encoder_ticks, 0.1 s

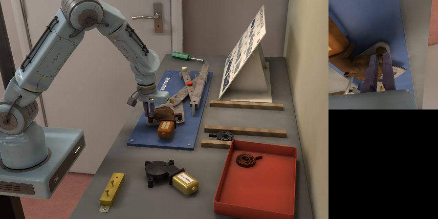R joints -5 35 38 117 -46 45 -29, 428 246 53, 0 0 -100, -99 13 0, 9. Torso joints 572. Base. Camera 768 -1007 727, -19 87 -46, 98 20 -4
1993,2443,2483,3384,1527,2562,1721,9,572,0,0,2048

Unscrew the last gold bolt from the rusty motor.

1990,2442,2479,3384,1526,2562,1726,0,572,0,0,2048
